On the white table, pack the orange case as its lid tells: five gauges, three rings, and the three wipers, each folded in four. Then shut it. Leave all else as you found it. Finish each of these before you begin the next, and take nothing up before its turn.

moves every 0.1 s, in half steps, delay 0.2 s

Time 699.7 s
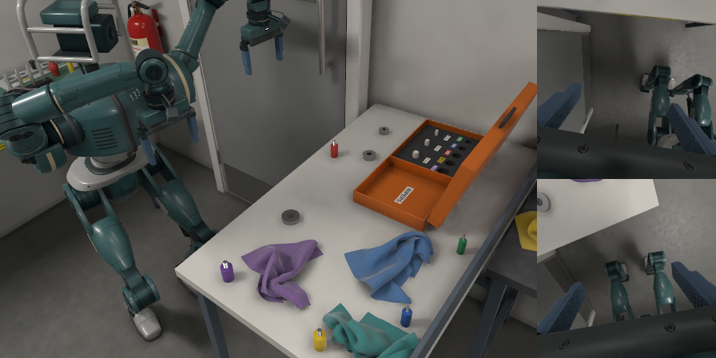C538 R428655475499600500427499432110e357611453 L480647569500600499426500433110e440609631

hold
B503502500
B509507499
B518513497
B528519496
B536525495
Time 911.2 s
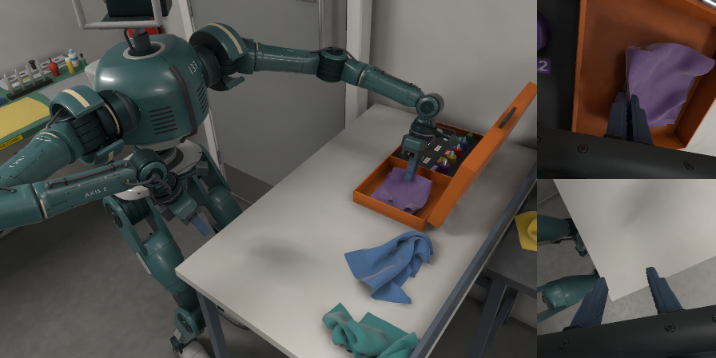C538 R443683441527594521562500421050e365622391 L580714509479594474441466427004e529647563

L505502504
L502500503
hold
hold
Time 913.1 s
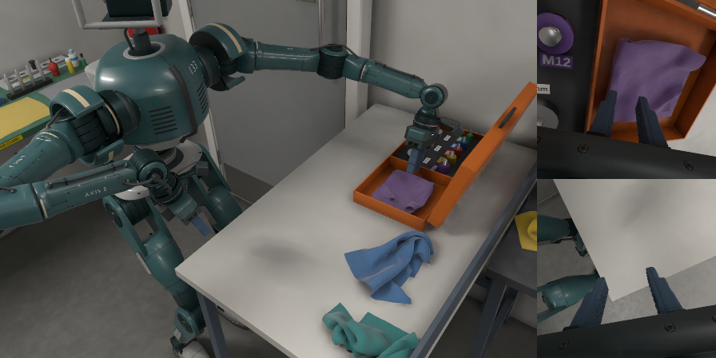C538 R443683441527594521562500421050e365622391 L582707513479594473441466427026e529645564

L477458483515500487500
L472464479515500487500
L470466476516500488500
L469464474516500488500
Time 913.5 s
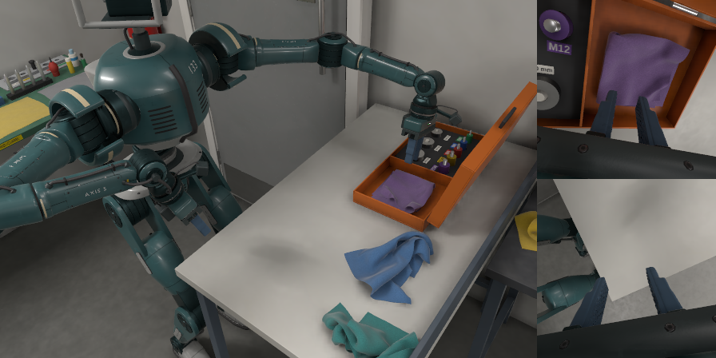C538 R443683441527594521562500421050e365621391 L579697511486597482438478424026e529638568

L469464474516500488500
L471466477515500487500
L479474482513500490500
L486484487508500493500
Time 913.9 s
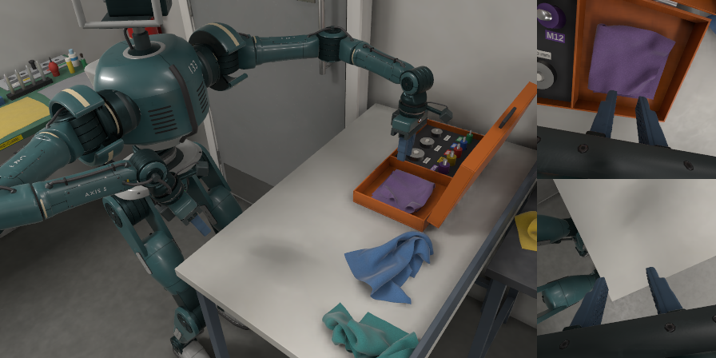C538 R443683441527594521562500421050e365622390 L572689505496600495437493422026e530634569

L492492493
hold
hold
hold
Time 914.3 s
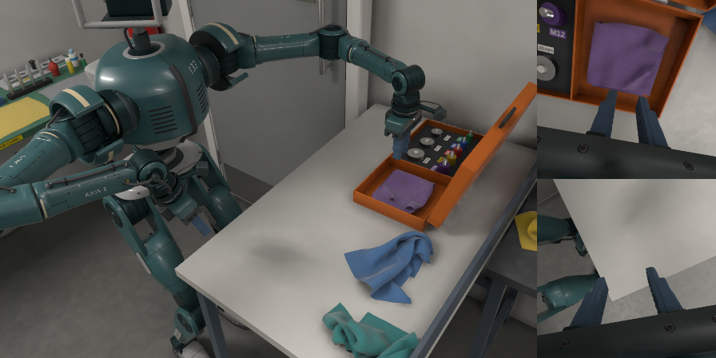C538 R443683441527594521562500421050e365622390 L569686503500600500437500422026e530632567

L493502488501508502525
L484504477501518502500
L476506465500528500500
L470506459500534500500e504494475
L470506455500534500500e501498474
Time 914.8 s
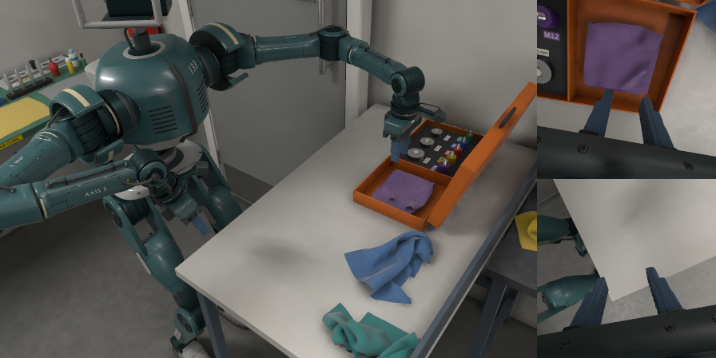C538 R443683441527594521562500421050e365622391 L568687500499600500432500426039e530632565

L470504455500534500500e503502469
L469506458500534500500e502500471
L469506458500534500500
L470504455500536500500
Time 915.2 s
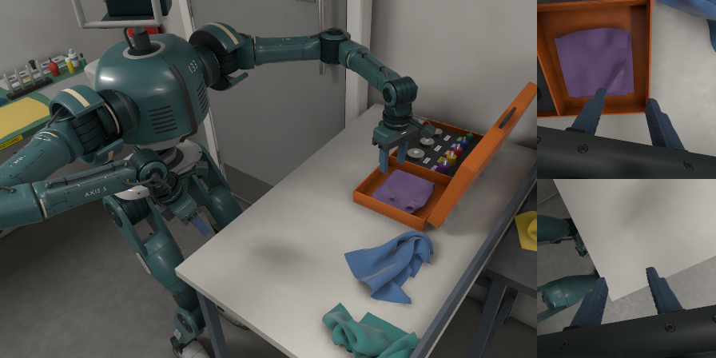C538 R443683441527594521562500421050e365622391 L561688491500600500416500446051e531632559

L470506455500536500500
L471508457500534500500
L471506457500534500500
L468506456498534501500
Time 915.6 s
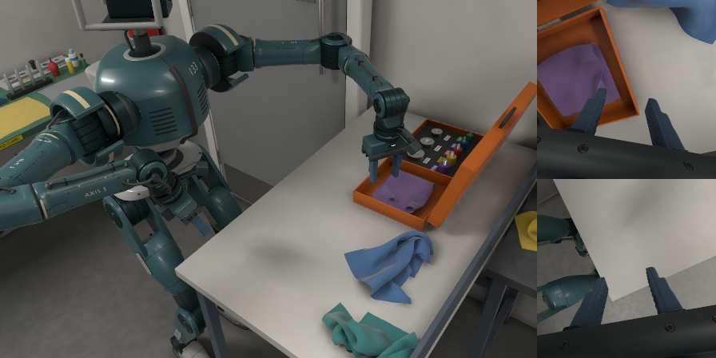C538 R443683441527594521562500421050e365622391 L554689481500600501404500471051e531633552

L468506456498534501500
L471506457500534500500
L470506455500534500500
L468506456500536500500
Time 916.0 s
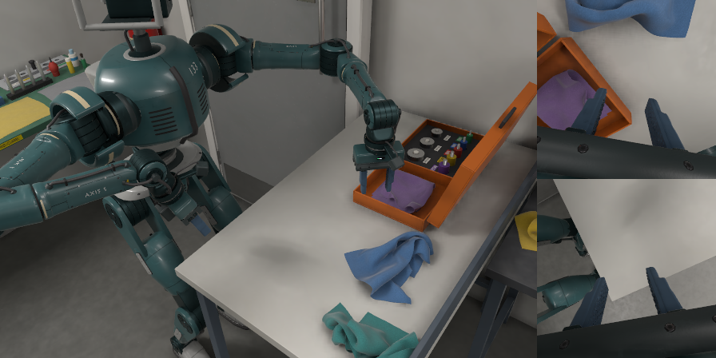C538 R443683441527594521562500421050e365622391 L548691472500600500400500497051e530634545

L471506457500536500500e490498462
L470506455500534500500e489496456
L470508455500534500500
L468508456500534500500
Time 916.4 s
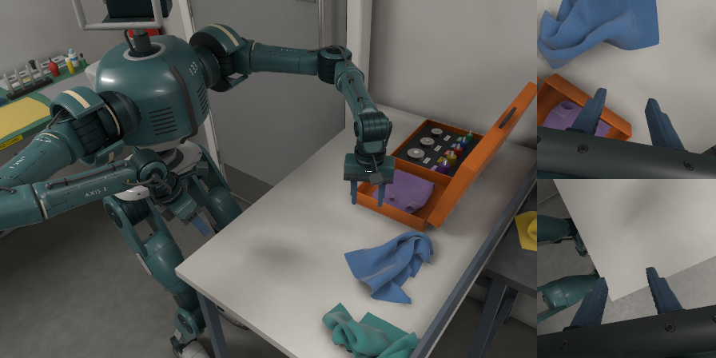C538 R443683441527594521562500421050e365622391 L541692462500600501403500524051e528634536

L472504458500532500500
L478504469500526500500
L485502478500518500500
L494502490
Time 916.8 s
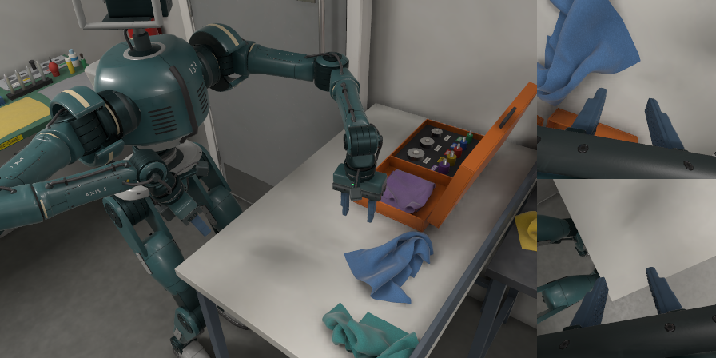C538 R443683441527594521562500421050e365622391 L534693452500600501412500548051e525635526

L498500497
hold
hold
L502514496
L506530490498498501500
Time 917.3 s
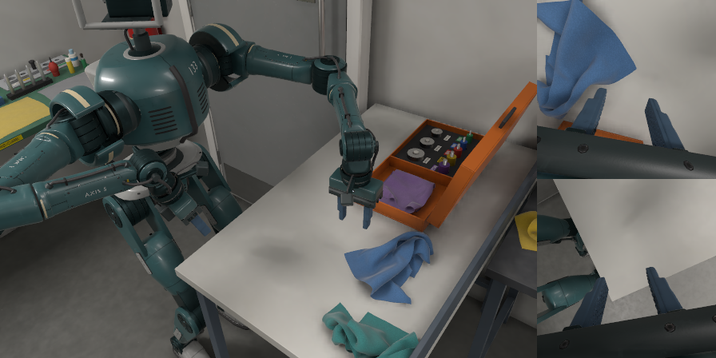C538 R443683441527594521562500421050e365622391 L532694449500600501416500555051e524635523

L507546484
L508554482497498499500
L509556483499496498500
L507558484
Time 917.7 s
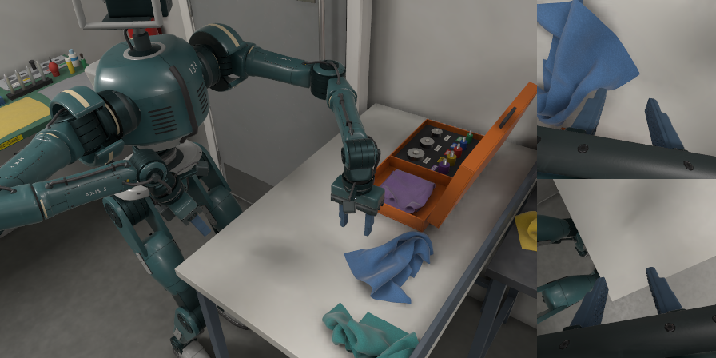C538 R443683441527594521562500421050e365622391 L533700447500600500416500554051e523639521

L505558488e483520482
L502556495
L502544499
L500530500
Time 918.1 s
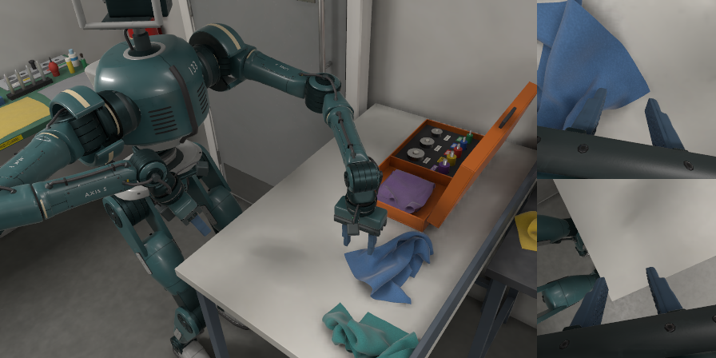C538 R443683441527594521562500421050e365622391 L535712444500600500415500552051e519644516

L500514500
hold
hold
L500500500
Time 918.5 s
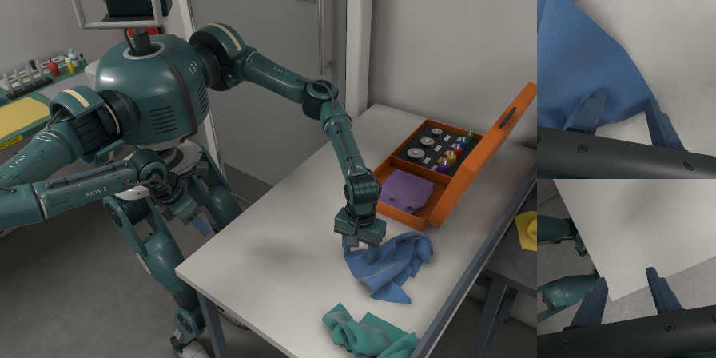C538 R443683441527594521562500421050e365622391 L535720444500600500415500552051e517648515

L500502500
L500506500
L500508500
L500508500
L500510500498500501497
L500510500498500501509
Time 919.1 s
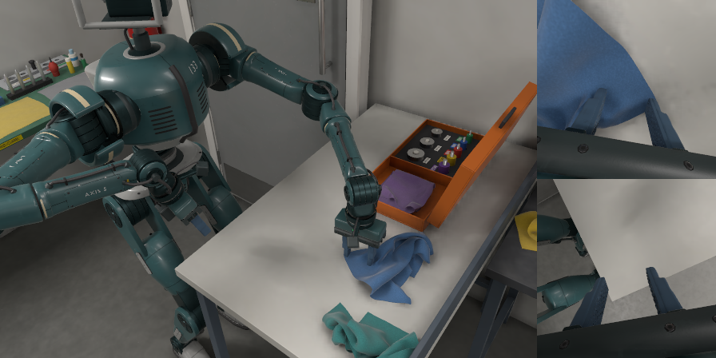C538 R443683441527594521562500421050e365622391 L535720444500600500415500552051e517648515

hold
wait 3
L499508503502500499490
L499510503502500499490
L499508503500500500490
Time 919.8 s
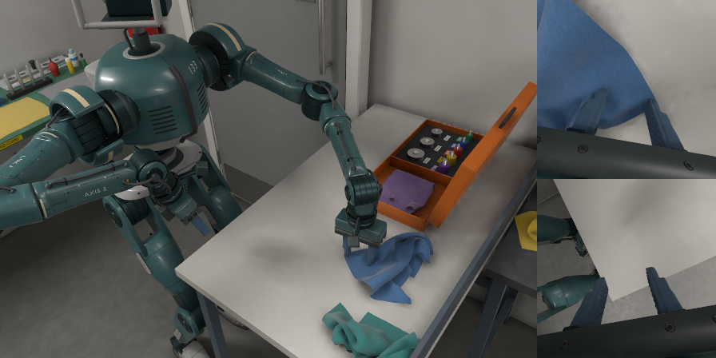C538 R443683441527594521562500421050e365622391 L535720443500600499415500552050e517648515

L501508502500500500490
L501510502500500500490
L500510500500500500490
L498508501500500500490
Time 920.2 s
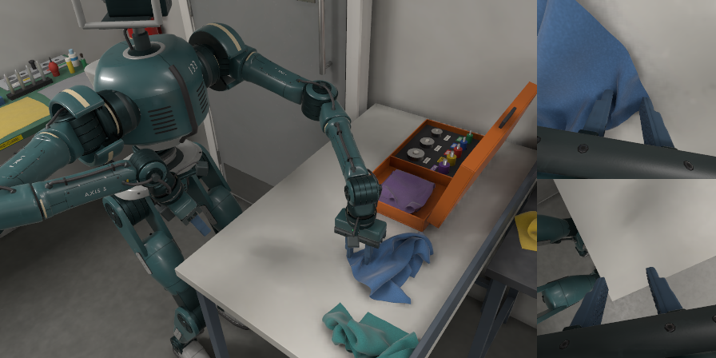C538 R443683441527594521562500421050e365622391 L535720443500600499415500552031e517648515

L499510503500500500490
L501510502500500500490
L501508502502500499494
L501508502502500499495
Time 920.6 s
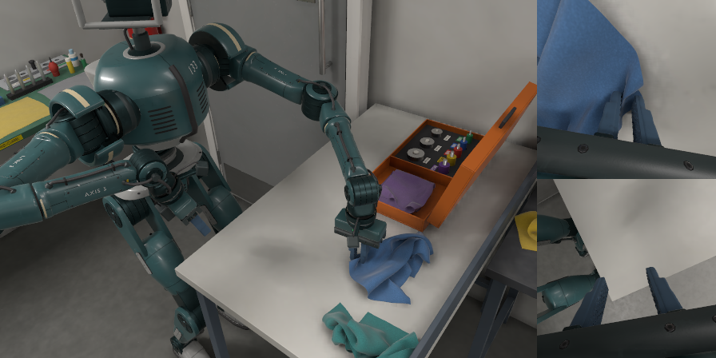C538 R443683441527594521562500421050e365622391 L535720443500600499415500552012e517648515

L501510502
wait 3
L499508503
hold
hold
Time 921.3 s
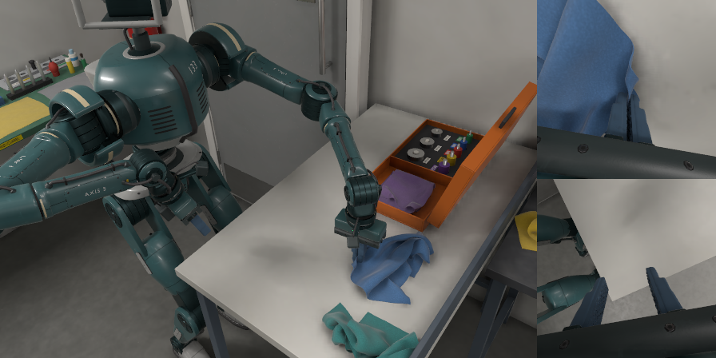C538 R443683441527594521562500421050e365622391 L535720443500600499415501552003e517648515

L499510503
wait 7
L499508503
hold
L501510502
hold
hold
hold
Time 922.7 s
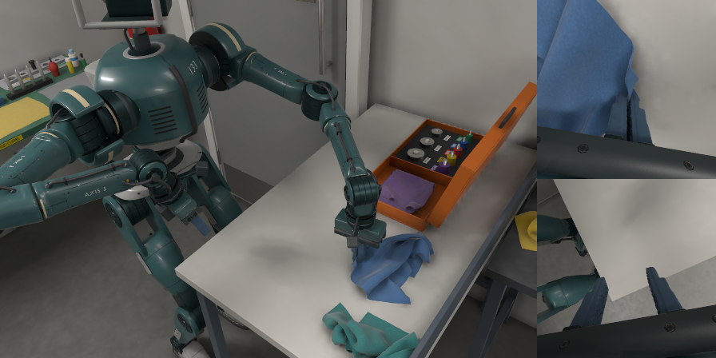C538 R443683441527594521562500421050e365622391 L535720443500600499415501552003e517648515

L499508503
hold
hold
L499510503
hold
hold
hold
hold
hold
hold
hold
hold
hold
L499508503
hold
L499510503
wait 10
R509500500498500501500 L496494505
R518500499498500504500 L492478509
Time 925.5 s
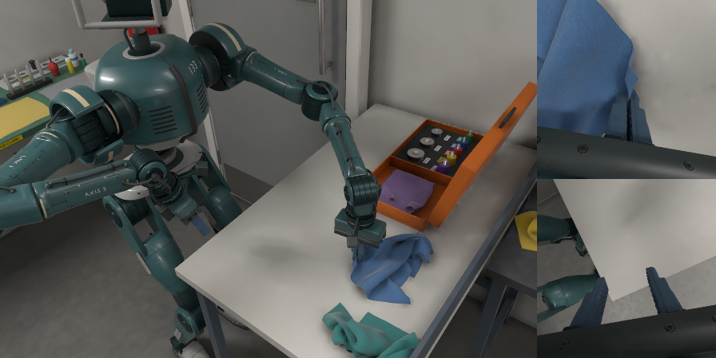C538 R443683441527594521562500421050e365622391 L535720443500600499415501552003e517648515

R524498498496500505500 L490460510
R527498499496502505500 L487448514
R529498498497502506500 L482448521
R530498499497500506500 L479456532500504500500
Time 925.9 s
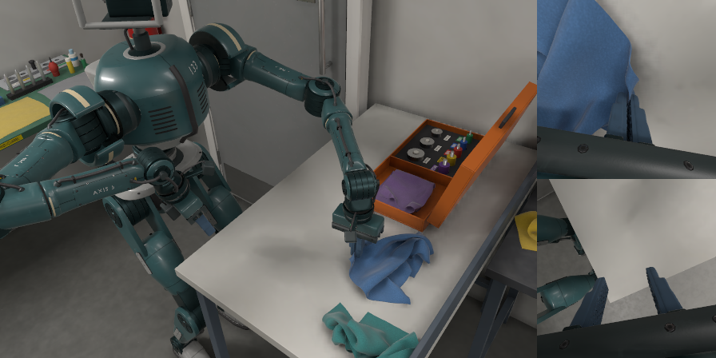C538 R446683441525595519562500421050e370620390 L534716445500600500415500552003e519646518

R530498499494500506500 L480470541501508502500
R530500499494502506500 L477480550501512502500
R530500497496502505500 L477488552501512502500e521486553
R530498497497500506500 L478490554500512500500
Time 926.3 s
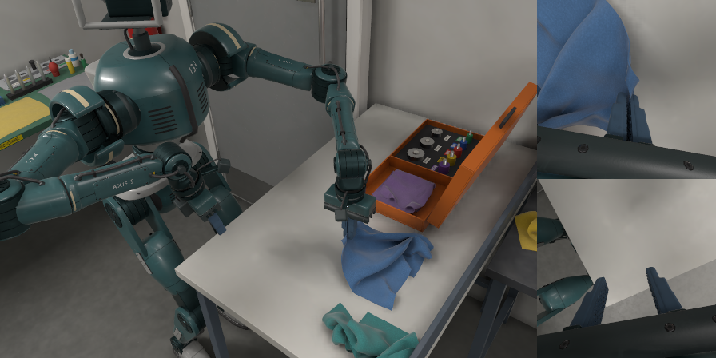C538 R452683441520597516561500421050e381618389 L529706452500600500416501555003e524642526

R529498498497500506500 L478492554500512500500
R530498499494502506500 L478492554501512502500
R530498499494502506500 L478492554501512502500
R529498498496502505500 L478492554501512502500
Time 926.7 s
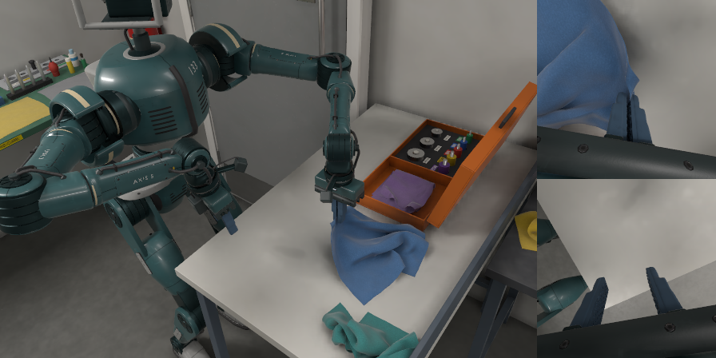C538 R459683440516598513561501420050e390616390 L524704463501600499422501562003e528640538

R529498498496500505500e538488511 L478492554501512502500
R529498498497500506500e539486512 L478492554503512501500
R530498497497502506500 L478494554502512499500
R530500497494502506500 L478492554500514500500
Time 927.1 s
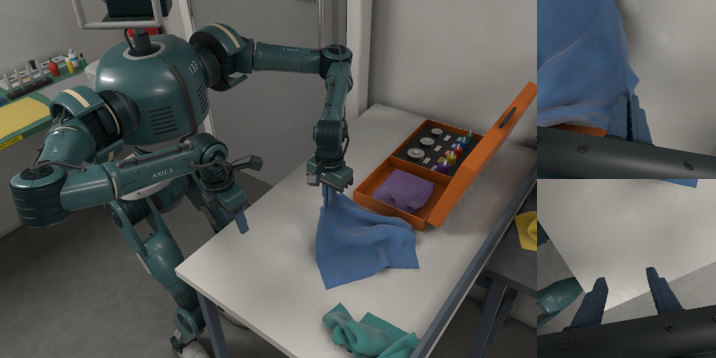C538 R465682440512599509560500420050e399614392 L519702475500600499428500569003e530639550

R530500499494500506500 L478492554501514502500
R530498499496500505500 L478492554501512502500
R529498498496502505500 L478492554500512500500
R529498498496502505500 L478492554500512500500
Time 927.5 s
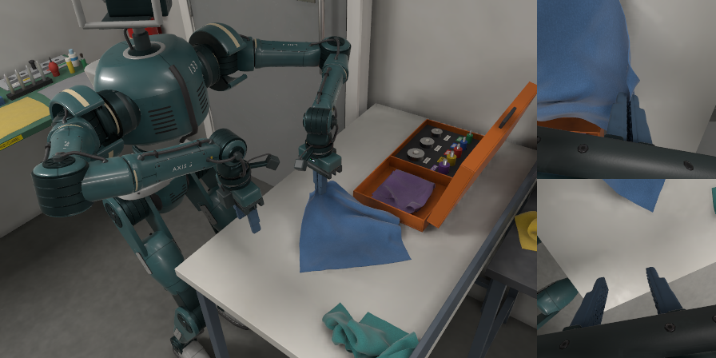C538 R472682439507600505559500419050e407612395 L514700487500600500435500576003e530638560

R530498499495500507500 L478492554501512502500
R530498499495500507500 L478492551501512502500e491488544
R522498499 L484494541501508502500
R512500498498500501500 L490496526500506500500
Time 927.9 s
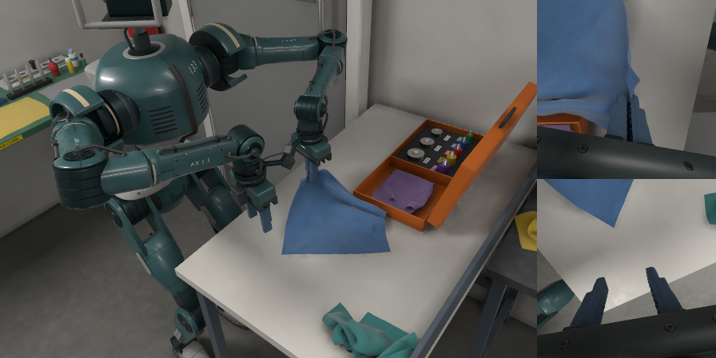C538 R479682439502600502558500419050e415612398 L510698499500600500442500582003e529636572

R506500499 L493498513
L498500504
L500500500503500501500
hold
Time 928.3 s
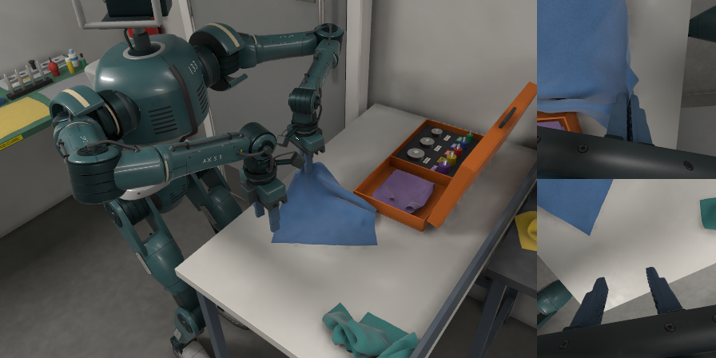C538 R482681439500600500558500419050e419612400 L507697506500600500447500584003e527635578

L499500498500500500500
hold
R501504506500492500500 L500502500
R501508511500482500500 L499504498
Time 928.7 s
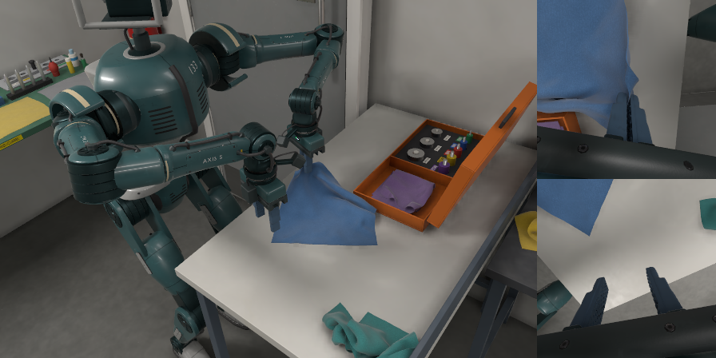C538 R482681439500600500558500419050e419612400 L507697505500600501446499584003e527635577

R503510517500472500500 L499504498
R503512521500466500500 L499504498
R504514523500464500500e518502511 L498506497
R506514522500464500500 L498506497
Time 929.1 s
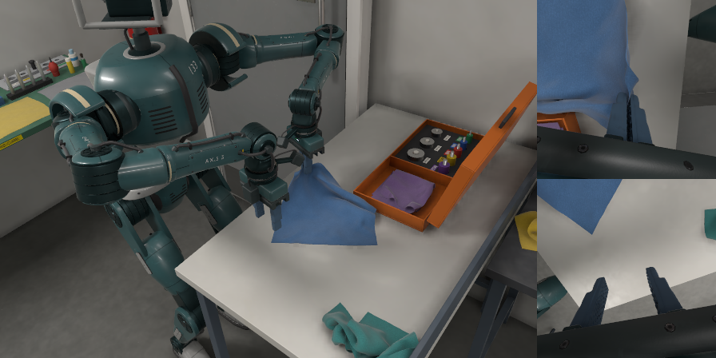C538 R482683441500600500568500427050e420613401 L507698505500600500446500584003e528635577

R506514522500464500500 L498504497
R504514523500464500500 L498504497
R503514521500466500500 L498506497
R503514521500464500500 L499506498
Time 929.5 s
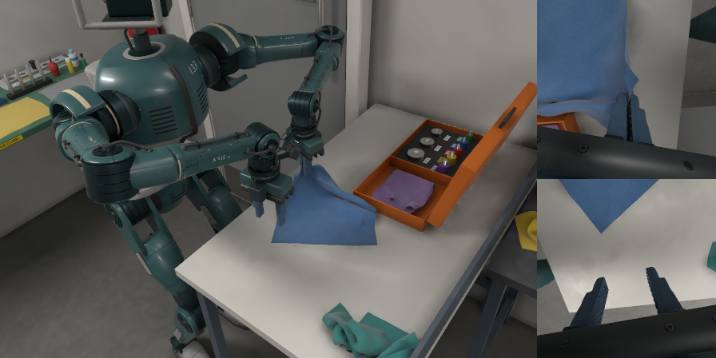C538 R483686446500600500586500448050e424614403 L506699505500600500446499584003e528636576

R503514521500464500500 L497504499
R504514523500464500500 L496504498
R504514523499464498500 L496506498
R506514522499466498500e516502512 L498506497
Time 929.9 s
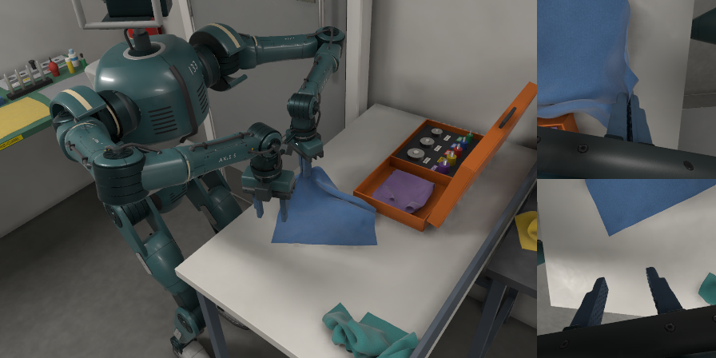C538 R484689451500600500596500473050e427617405 L506700504500600500446500584003e528636575

R504514523500466500500 L498506497
R503512521500464500500 L499506498
R503514521500464500500 L497506499
R504514523500464500500 L496504498
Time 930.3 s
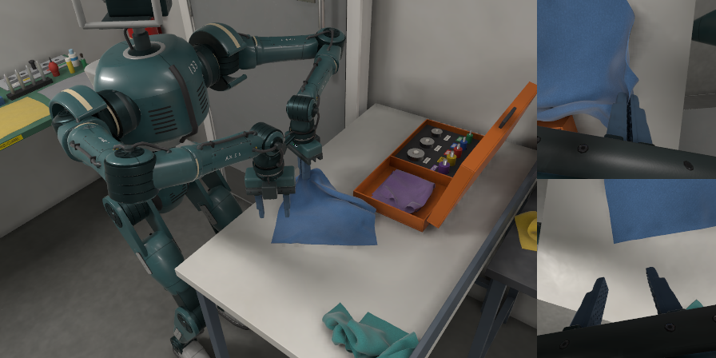C538 R485692456500600500600500500050e430618407 L505701503500600500446500584003e528637574

R506514522500464500500 L498504497
R505514520500464500500 L498506497
R505514520500466500500 L498506497
R504514519500466500500e515502514 L498504497
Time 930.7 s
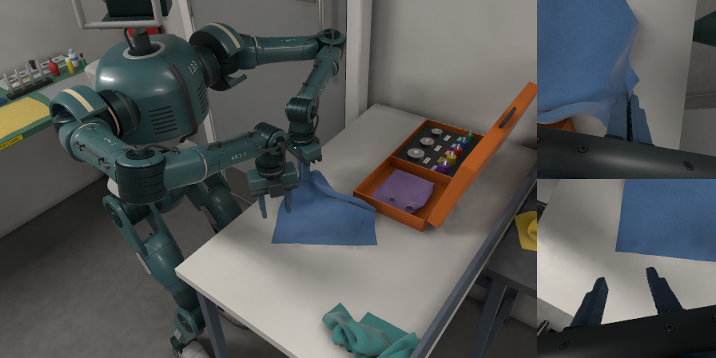C538 R486695461500600500596500528050e434621409 L505703503500600500446500584003e528638573

R503516517500464500500 L497504499
R502522515500468500500 L497506499
R501544513500480500500 L498506497
R501562511 L498504497
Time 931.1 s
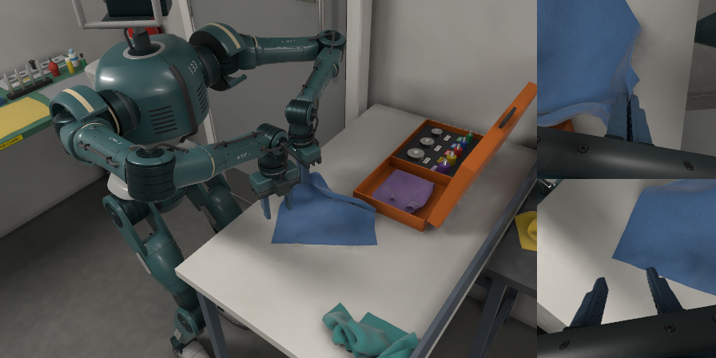C538 R487698465500600500585500552050e437623412 L504704502500600500446500584003e528638573

R501556506 L499504498
R501536502 L499502498
R502518499
L500500500
